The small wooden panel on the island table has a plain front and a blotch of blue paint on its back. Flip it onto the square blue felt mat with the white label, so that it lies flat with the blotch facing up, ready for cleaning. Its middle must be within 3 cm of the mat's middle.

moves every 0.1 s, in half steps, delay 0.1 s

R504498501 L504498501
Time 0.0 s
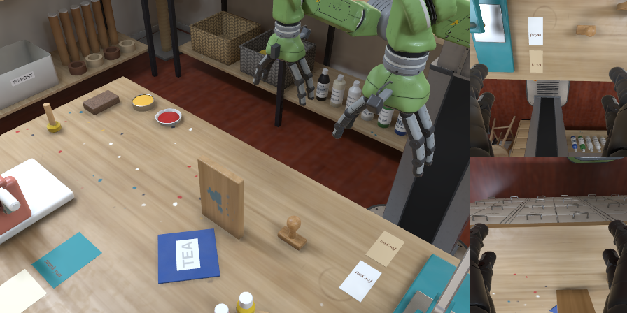C541 R530652490500600500575500434126t518426647i518574647m482574647r482426647e596617518 L561619392500600500425500566126t518574647i518426647m482426647r482574647e627579427

Rt500498499i500503499m500503499r500497499
Rt500490495i500510495m500510495r500490495
Rt500481488i500520489m500520489r500480489
Rt500477483i500524484m500524484r500476484
Rt500482485i500519486m500519486r500481486
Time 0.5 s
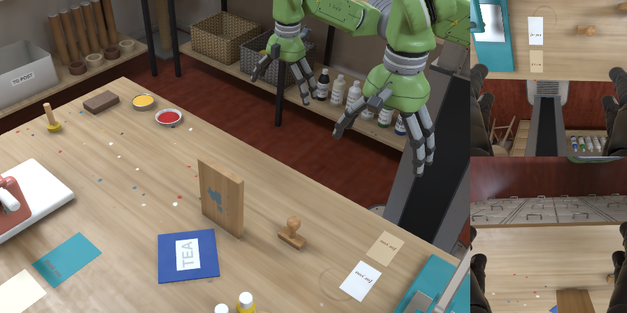C541 R530652490500600500575500434126t518412638i518588640m482588640r482412640e596617518 L561619392500600500425500566126t518574647i518426647m482426647r482574647e626579427

Rt500491491
Rt500498497
hold
R502498500t500501501i500499501m500499501r500501501
R496492489t500506505i500493504m500493504r500507504
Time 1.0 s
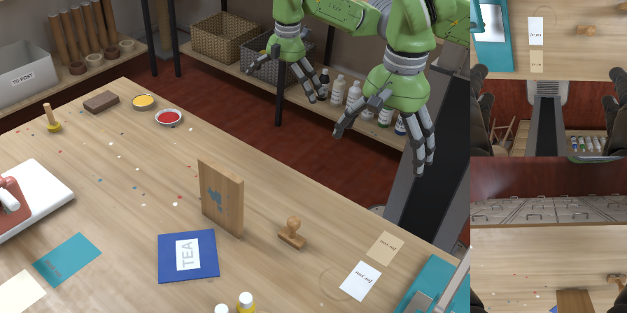C541 R530652490500600500575500434126t518400627i518601629m482601629r482399629e596617518 L561619392500600500425500566126t518574647i518426647m482426647r482574647e626579427

R488484473500500502500t500512510i500487508m500487508r500513508
R476476450497500503500t500512510i500487508m500487508r500513508
R466472431495500503500t500511509i500488508m500488508r500512508
R459468415495500505500t500506505
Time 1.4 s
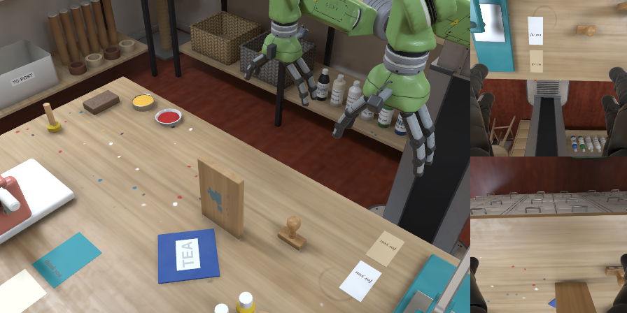C541 R526649483499600499575500433126t518412638i518589637m482589637r482411637e592615515 L561619392500600500425500566126t518574647i518426647m482426647r482574647e626579427

R455468406495500505500t500508504i500486507m500486507r500514507e436482449
R452472403495498505500t500501500i500499501m500499501r500501501e438476445
R450476401494498507500t500502501i500496502m500496502r500504502e441472444
R452480401492500507500t500515505i500477507m500477507r500523507e445470443
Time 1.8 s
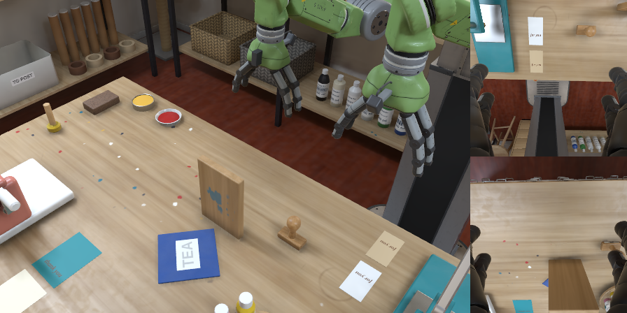C541 R515644464497600497575500434126t518419642i518580643m482580643r482420643e580611505 L561619392500600500425500566126t518574647i518426647m482426647r482574647e627579427

R453484399492500507500t500500501i500500501m500500501r500500501e447472441
R451488399492500507500t500506503i500493503m500493503r500507503e446478439 Le497498497
R451494399492500507500t500493498i500512496m500512496r500488496
R451498399492498508500
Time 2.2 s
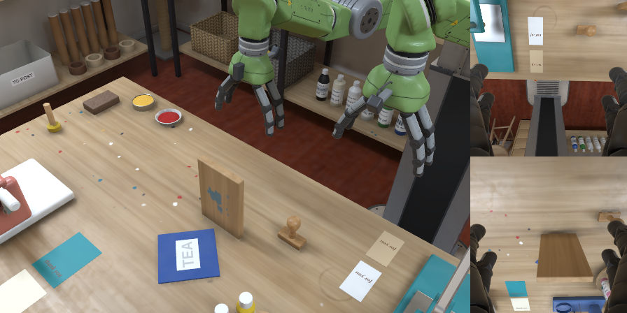C541 R505642443495600494575500434126t518425646i518572647m482572647r482428647e568604493 L561620392500600500425500566126t518574647i518426647m482426647r482574647e627579427

R451500399492498508500t500495498
R453506406
R457510415495500505500
R468510433
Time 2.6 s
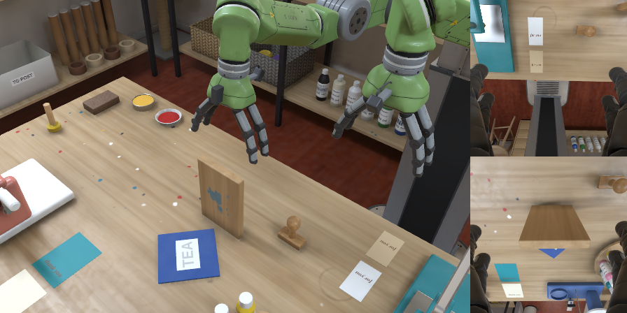C541 R494643423492599491576500435126t518420644i518580644m482580644r482420644e558598479 L561619392500600500425500566126t518574647i518426647m482426647r482574647e627579427

R480510453
R490506473
hold
hold
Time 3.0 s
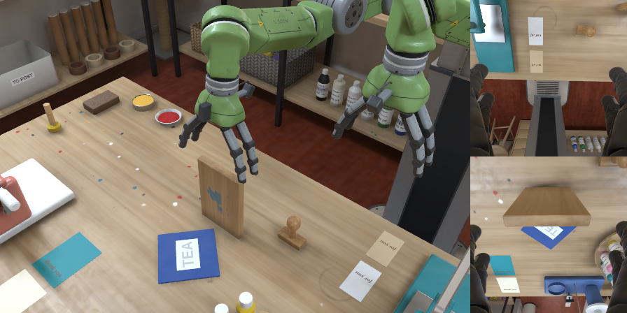C541 R489645414491599490576500435126t518420644i518580644m482580644r482420644e553591472 L561619392500600500425500566126t518574647i518426647m482426647r482574647e627579427

R503498503
hold
R500506500
R494518499
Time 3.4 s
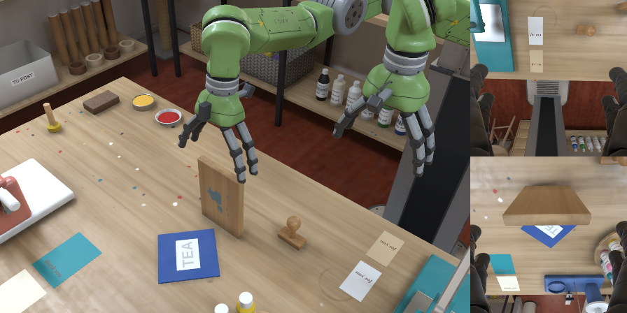C541 R489645414491599490576500435126t518420644i518580644m482580644r482420644e553591472 L561619392500600500425500566126t518574647i518426647m482426647r482574647e627579427

R492532498
R494540499
R500542500498498502500
R502534502
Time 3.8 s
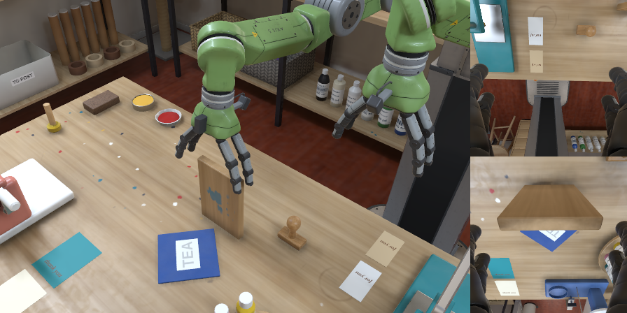C541 R487652413491599490576500435126t518420644i518580644m482580644r482420644e551591471 L561619392500600500425500566126t518574647i518426647m482426647r482574647e627579427

R503522503
hold
hold
hold
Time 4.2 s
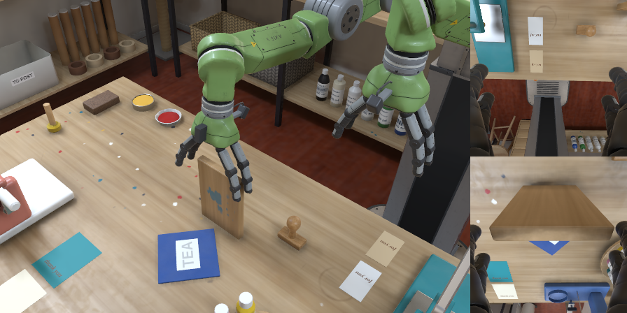C541 R487657413491599489576500435126t518420644i518580644m482580644r482420644e551594471 L561619392500600500425500566126t518574647i518426647m482426647r482574647e627579427

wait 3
R509496504
R511494505
hold
hold
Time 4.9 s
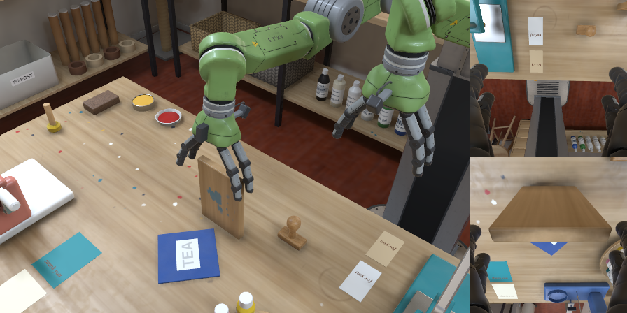C541 R488656413491599489576500435126t518420644i518580644m482580644r482420644e552595472 L561619392500600500425500566126t518574647i518426647m482426647r482574647e627579427

hold
Rt500507503i500495502m500495502r500505502
Rt500513503i500490503m500490503r500510503
Rt500514503i500487503m500487503r500513503
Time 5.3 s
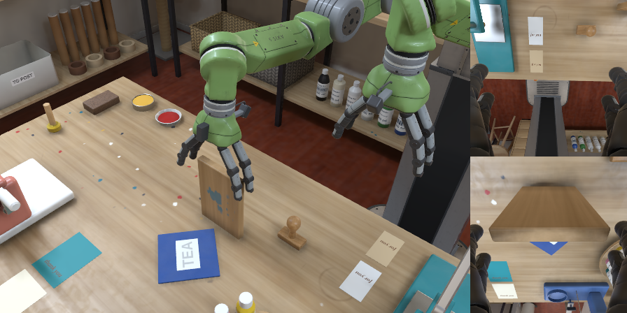C541 R488656413491599489576500435126t518424645i518578645m482578645r482422645e552595472 L561619392500600500425500566126t518574647i518426647m482426647r482574647e627579427

Rt500507500
Rt500501500i500489500m500489500r500511500
Rt500496500i500501500m500488500r500512500
Rt500489498i500502500m500489500r500511500
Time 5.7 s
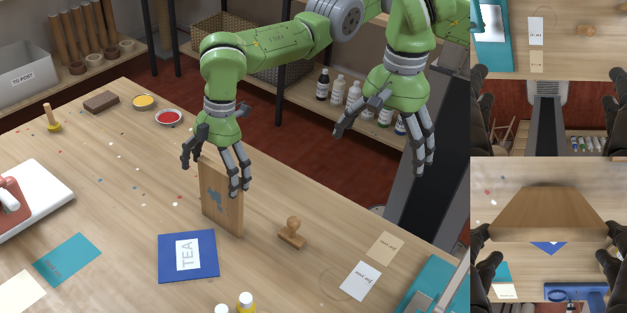C541 R488656413491599489576500435118t518432646i518566646m482562647r482438647e552595472 L561619392500600500425500566126t518574647i518426647m482426647r482574647e627579427

Rm500488500r500512500
Rm500488500r500512500
Rm500488500r500512500
Rm500488500r500512500
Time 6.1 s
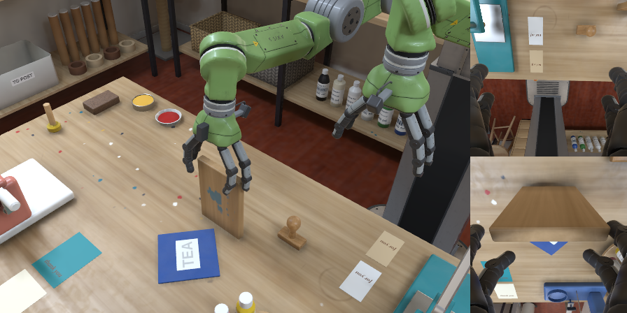C541 R488656413491599489576500435126t518422645i518569646m482548647r482452647e552595472 L561619392500600500425500566126t518574647i518426647m482426647r482574647e627579427

Rm500488500r500512500
Rt500505502i500497501m500499500r500501500
Rt500526505i500474504m500482497r500518497
Rt500541504i500451500m500464488r500536488
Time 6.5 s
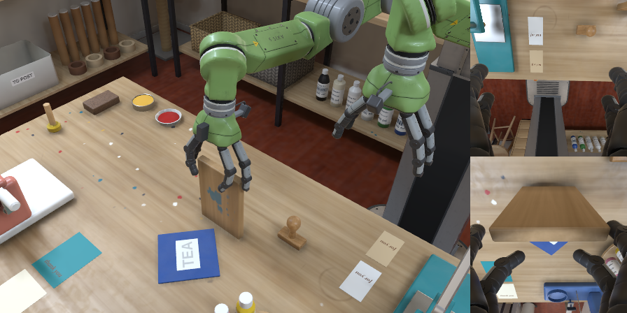C541 R488656413491599489576500435126t518426646i518568647m482538647r482462647e552595472 L561619392500600500425500566126t518574647i518426647m482426647r482574647e627579427

Rt500546499i500438492m500453479r500547479
Rt500541499i500436492m500469485r500531485
Ri500436492m500489496r500511496
Rt500538500i500436493m500490497r500510497
Rm500489496r500511496
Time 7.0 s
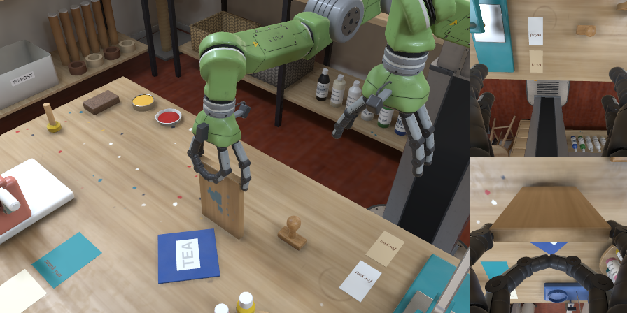C541 R488656413491599489576500435114t518437646i518567647m482506638r482494638e552595472 L561619392500600500425500566126t518574647i518426647m482426647r482574647e627579427

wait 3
R502480500497502503500
R499466496494506507500
R494456490491510512500
R488458487487514520500
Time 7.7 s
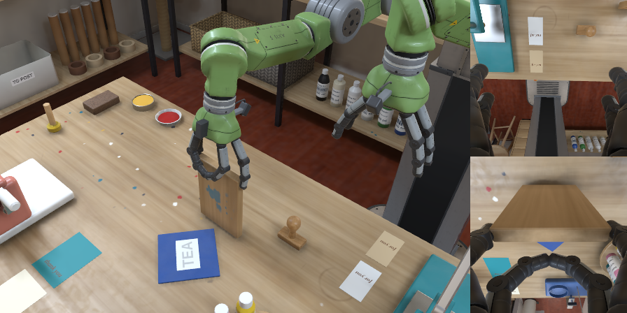C541 R487653412488598487575500434114t518437646i518567647m482506639r482494639e553596472 L561619392500600500425500566126t518574647i518426647m482426647r482574647e627579427

R482458482484518525500
R479464475482520525500
R474470470480518526500
R470482469482518527500
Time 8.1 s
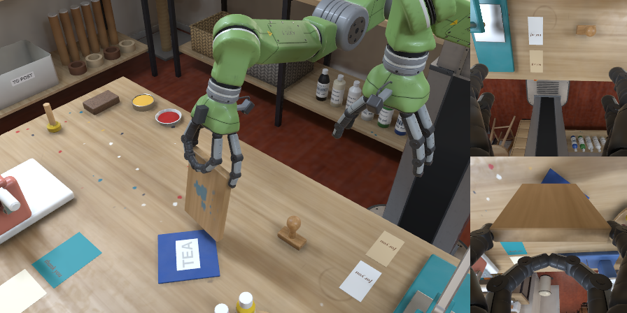C541 R482645408471594479566504425114t518437646i518567647m482506639r482494639e556601473 L561619392500600500425500566126t518574647i518426647m482426647r482574647e627579427

R468490468482520527500
R467494466479520528500
R470504467479518528500
R472512469481518529500
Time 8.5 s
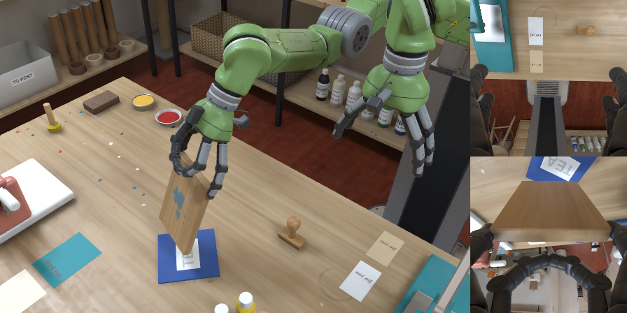C541 R474643401452583473555505416114t519437646i518567647m482506639r482494639e559606472 L561619392500600500425500566126t518574647i518426647m482426647r482574647e627579427

R477518476482518527500
R484522480485516523500
R489524485491508514500
R492524490
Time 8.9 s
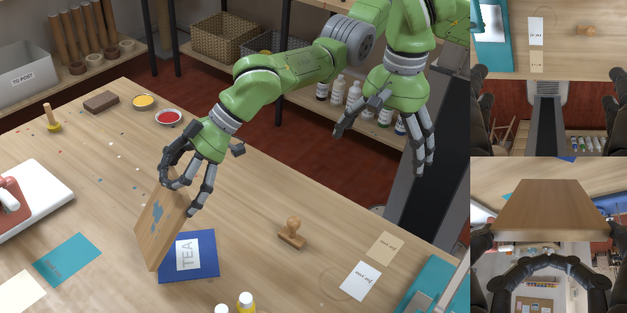C541 R468647395435570471543503410114t519437646i518567647m482506639r482494639e562610471 L561619392500600500425500566126t518574647i518426647m482426647r482574647e627579427

R495514495
hold
R503496503
hold
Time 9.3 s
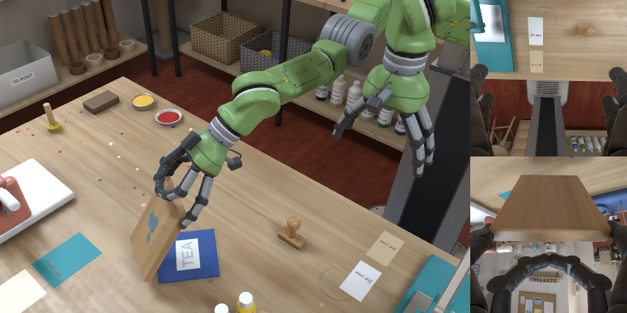C541 R466651393433568470542502409114t519437646i518567646m482506639r482494639e561609469 L561619392500600500425500566126t518574647i518426647m482426647r482574647e627579427

R507500504
R511514505500502502500
R519534508
R533550516498502500500
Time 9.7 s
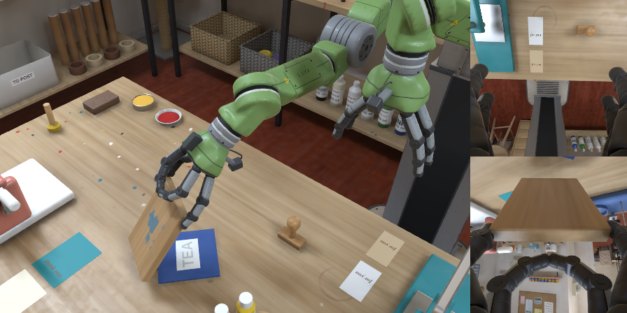C541 R467652394433568471542502409114t519437646i518567646m482506639r482494639e562610470 L561619392500600500425500566126t518574647i518426647m482426647r482574647e627579427

R547556521498504502500
R558560525496504501500
R563560528496504501500
R561566528496504499500
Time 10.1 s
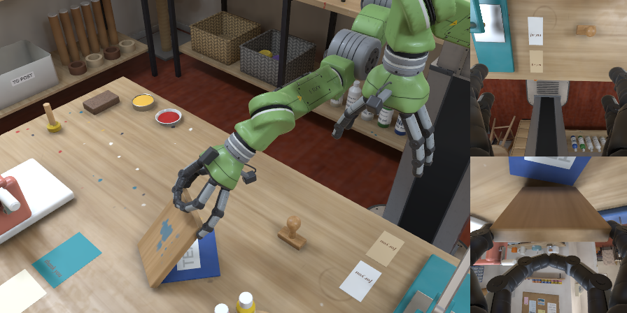C541 R475664397432567471540501408114t518437646i518567647m482506639r482494639e568621474 L561619392500600500425500566126t518574647i518426647m482426647r482574647e627579427

R552572524497504497500
R543576520495504497500
R535578516494502499500
R526568512494502499500
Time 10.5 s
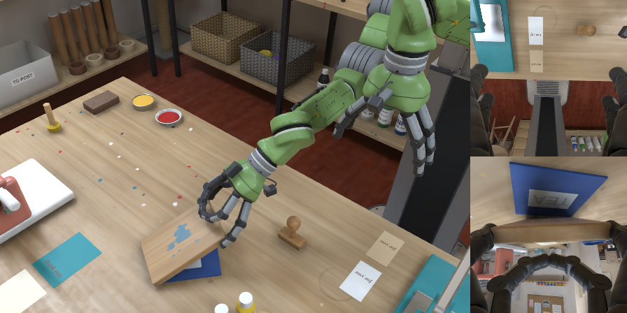C541 R485678402432567471537497407113t518438647i518567647m482506639r482494639e576632481 L561619392500600500425500566126t518574647i518426647m482426647r482574647e627579427

R521558509
R513544507498500498500e498494498
R509534504498500498500t500529502i500451499m500491495r500509495
R505518503t500510502i500483503m500497499r500503499
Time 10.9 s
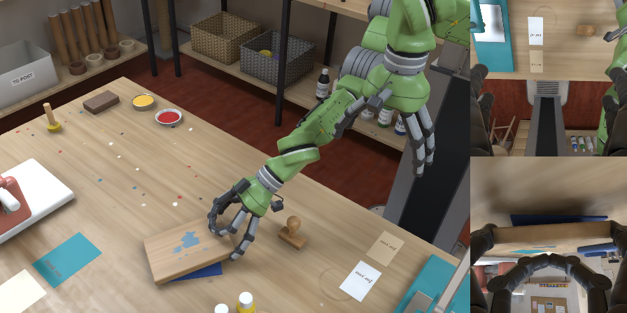C541 R489691404432567469536494407114t518437646i518567646m482506639r482494639e579635483 L561619392500600500425500566126t518574647i518426647m482426647r482574647e627579427

Rt500499500i500500501m500501500r500499500
R502504502t501499500i500500501m500501500r500499500
Rt501499500i500500501m500501500r500499500
Rt501498500i500500501m500502500r500498500
